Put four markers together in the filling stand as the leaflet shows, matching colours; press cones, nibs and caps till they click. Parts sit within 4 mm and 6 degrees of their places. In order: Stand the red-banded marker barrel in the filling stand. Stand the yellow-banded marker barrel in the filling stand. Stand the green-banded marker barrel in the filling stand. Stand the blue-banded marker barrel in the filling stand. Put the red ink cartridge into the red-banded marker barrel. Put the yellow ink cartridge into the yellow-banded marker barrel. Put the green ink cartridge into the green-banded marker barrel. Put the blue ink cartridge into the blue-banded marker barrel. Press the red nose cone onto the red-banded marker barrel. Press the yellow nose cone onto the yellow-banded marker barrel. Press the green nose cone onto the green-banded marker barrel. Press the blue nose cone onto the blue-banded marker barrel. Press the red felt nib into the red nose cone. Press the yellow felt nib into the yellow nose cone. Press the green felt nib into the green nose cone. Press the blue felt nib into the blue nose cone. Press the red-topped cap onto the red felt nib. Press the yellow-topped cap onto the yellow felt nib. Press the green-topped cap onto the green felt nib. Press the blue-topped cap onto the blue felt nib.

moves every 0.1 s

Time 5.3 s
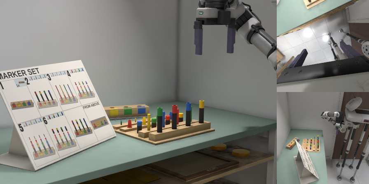C510 R553527587499600500585500553110e587503664

hold
B502502501
B507508505
B514517511
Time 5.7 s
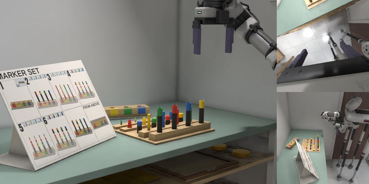C510 R550527586499600500585501553110e584503664

B521525516
B526532520
B530536522
B532539524
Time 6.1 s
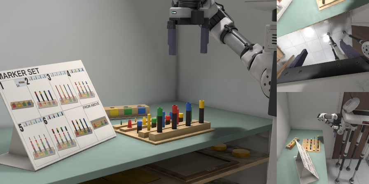C510 R533527582499600500582500558110e562503661

B532539524
B531537523
B528533521
B523528518
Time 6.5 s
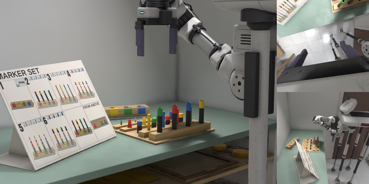C510 R508527576500600500577500564110e534503657

B518521514
B511513509
hold
hold
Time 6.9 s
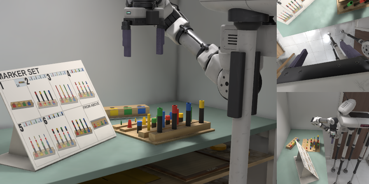C510 R501527573500600500576500565110e522503654

R502500501500500500460 B500500500
R503504509500500500460
R505509518500500500460
R511514530
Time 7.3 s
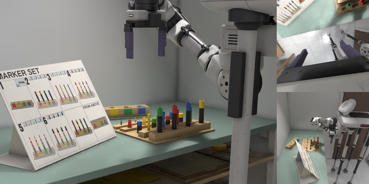C510 R502529577499600500576500565110e524506658

R515518539e525524533
R516521543500500500460e540519536
R517521544500500500460e553513535
R518521544500500500465e564508531
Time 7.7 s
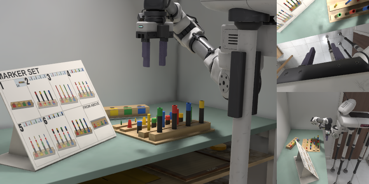C510 R510539596499600500576501565047e540514672

R517522544e565509525
R516523544e567509519
R516524543e572506512
R517524543e573505505
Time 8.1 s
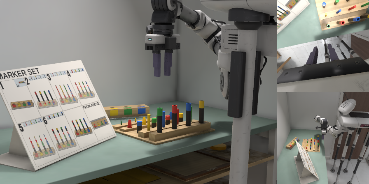C510 R517549615499600500576501565034e570518681

R517524543e567509500
R515526542e560513497
R515528540e556511492
R513527535e547508490
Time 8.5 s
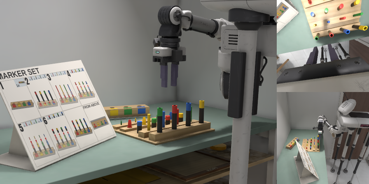C510 R524560633500600499576501565034e596522680

R510524528e537503489
R506519517500501500500e523501492
R503514507
R501508502
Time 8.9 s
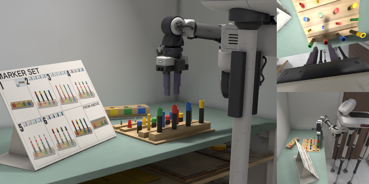C510 R526568639500600499576501565034e607524677

R500505500
hold
hold
hold
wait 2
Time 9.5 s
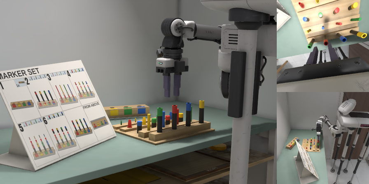C510 R526568639500600500576501565034e607525677

R504508503
R508518505
R508526503
R504529502
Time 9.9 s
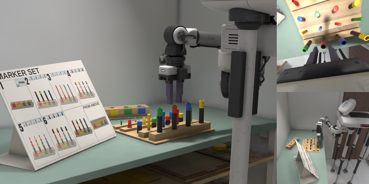C510 R529577640500600499576501565034e611529677

R501524501
R500516501
R500509500
R499505500500500500466
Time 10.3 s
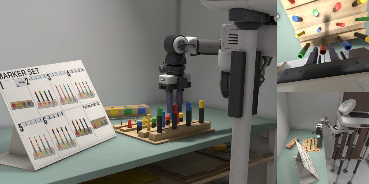C510 R529583641500600499576501565034e611534677

R499502500
hold
hold
hold
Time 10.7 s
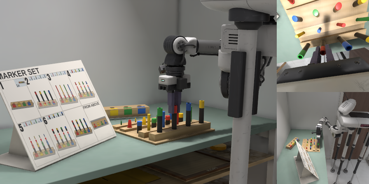C510 R528583641500600499576501565017e611534677

hold
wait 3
R501490499
R501478499
R501463500e500480495
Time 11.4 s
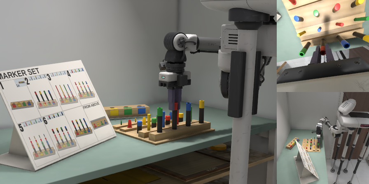C510 R529579640500600499576501565017e611532677

R500455501
R494461506
R488473512
R485479515
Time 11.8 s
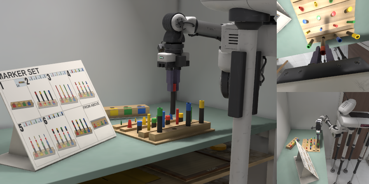C510 R526563643500600499576501565017e609524676

R484480517
R477480524
R469480533e475488504
R464484537
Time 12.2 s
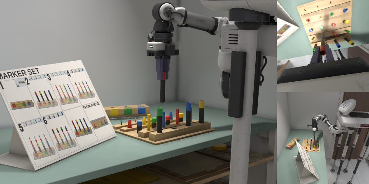C510 R517554653500600499576501565017e601520678

R463489539
R462494539
R461497540
R461500540
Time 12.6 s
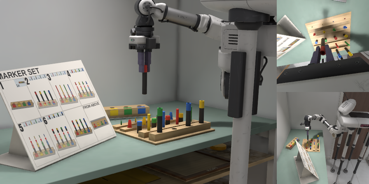C510 R501551670500600499576501565017e587519681

R461502540
R461505540
R461507540
R462509539
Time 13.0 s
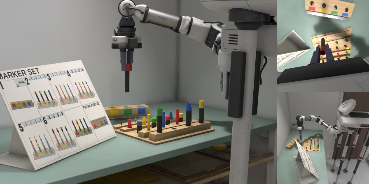C510 R484552687500600499576501565017e571520682

R462510539
R462512539501500500500
R462515539
R462518538
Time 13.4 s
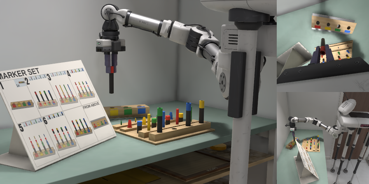C510 R470555701500600499576500565017e552523680

R465520535
R473522527
R482522519501500500500
R491520510
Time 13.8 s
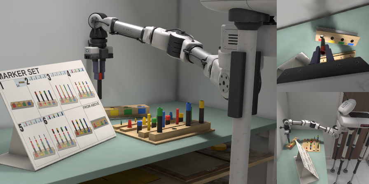C510 R457564715500600500576500565017e535528675

R497516503
R500511500
R500506500
hold
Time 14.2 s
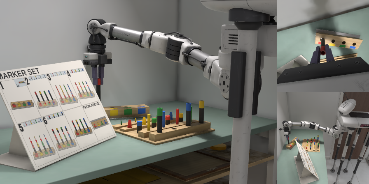C510 R456569716500600500576500565017e535530675

hold
R500500500
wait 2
R500501499
R500503498
R500505497
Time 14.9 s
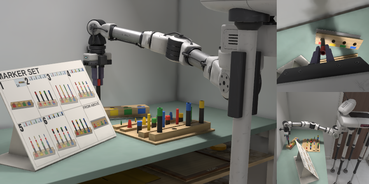C510 R456570715500600500576500565017e535530676

R500505497
R500505497
R500505497
R500505498
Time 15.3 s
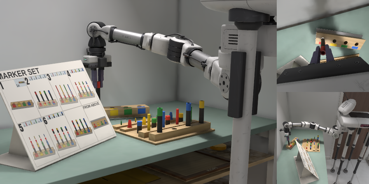C510 R456572714500600500576500565017e536531676

R500505499
R500506500
hold
R500502500
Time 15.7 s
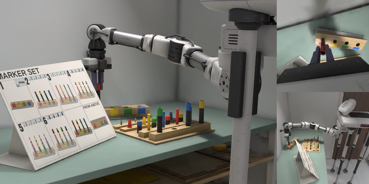C510 R456574714500600500576500565017e537532677

hold
hold
R500507500
R500515500
R500517500
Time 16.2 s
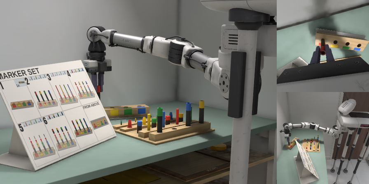C510 R456578714500600500576500565017e537534677

R500514500
R500509500
R500506500500500500517
R500502500
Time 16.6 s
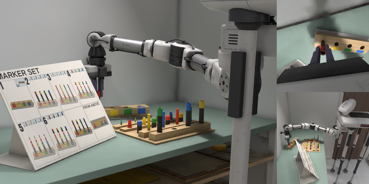C510 R456582714500600500576500565017e538536678

hold
R500499500
hold
hold
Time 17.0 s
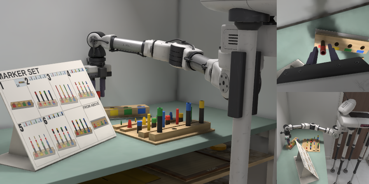C510 R456582714500600500576500565034e538536678

hold
hold
hold
R500489500
R500478500
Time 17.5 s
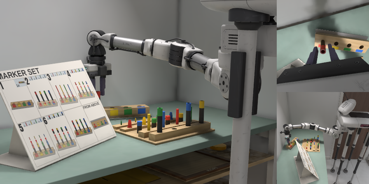C510 R456579714500600500576500565034e538535678

R500473500
R503476498
R519480491
R537483482
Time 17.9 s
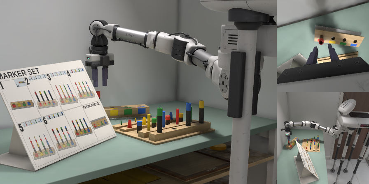C510 R461570711500600500576500565034e541530678

R548486477
R550489475
R550492475499500500500
R551493475
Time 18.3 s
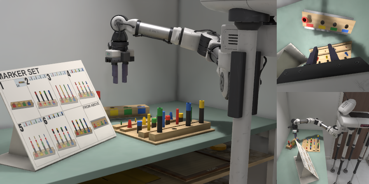C510 R482565701500600500576500565034e566527684

R551494475
R551495474
R551497474e553495493
R551497474500500500500e555483485
